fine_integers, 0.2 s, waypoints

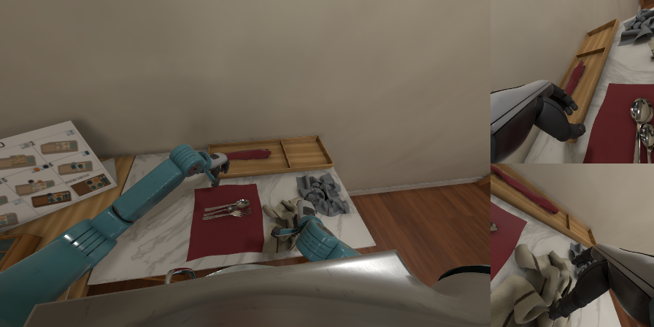R 278 -218 914, 5 -4 -100, 88 -48 7, 94, tips 15 -7 124, 21 101 126, 4 103 125. L 470 40 956, -1 0 -100, -83 56 1, 30, tips 15 -25 124, 21 -69 125, 4 -69 125. Base. Camera 104 -9 1493, 60 -8 -79, -13 -99 0
27772,-21815,91361,26485,15768,439,9415,1540,-712,12432,2089,10062,12562,409,10344,12516,47049,3954,95594,14645,-27728,-90,2978,1522,-2457,12403,2116,-6924,12509,433,-6947,12526,0,0,0

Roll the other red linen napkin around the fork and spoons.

29324,-20497,91471,26213,16572,332,8732,1540,-313,12432,2090,9707,12559,408,9887,12521,46952,4971,95203,15464,-27293,-83,3146,1530,-2427,12405,2113,-6934,12507,433,-7011,12525,4,20,1
